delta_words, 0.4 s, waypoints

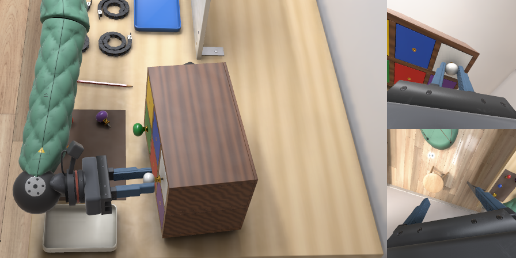R -582 822 759, 0 100 0, 79 0 61, 110. L 19 1057 664, 99 0 17, 17 -17 -97, 29. Camera 1222, 8 80 60, 99 -10 0

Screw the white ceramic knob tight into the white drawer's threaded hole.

R right 0 tipaway 0 L near 1 tipaway 54 tipleft 9 close 3
